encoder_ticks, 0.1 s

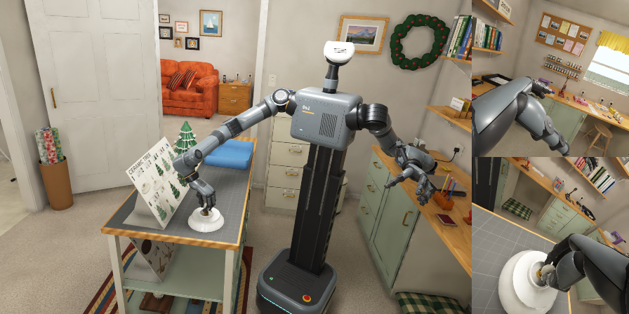R joints 42 43 -33 62 94 -87 -90, 590 -281 85, 0 0 -100, -20 98 0, 14, tips 17 30 124, 25 62 124, 6 60 124, -13 55 121. L joints -52 17 44 140 -112 28 -137, 369 419 338, 82 -33 -46, -47 -86 -22, 96, tips 17 13 122, 29 -106 123, 6 -107 125, -18 -107 121. Torso joints 799. Base. Camera 1453 450 836, -75 -51 -41, -58 81 5
2528,2540,1672,2748,3112,1053,1020,14,17,30,124,25,62,124,6,60,124,-13,55,121,1455,2242,2550,3642,772,2372,495,96,17,13,122,29,-106,123,6,-107,125,-18,-107,121,799,0,0,2048

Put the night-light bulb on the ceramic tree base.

2528,2534,1670,2740,3109,1058,1014,0,18,40,121,25,56,122,6,56,123,-13,55,121,1456,2242,2550,3642,770,2373,496,96,17,13,122,29,-106,124,6,-107,125,-18,-107,121,799,0,0,2048
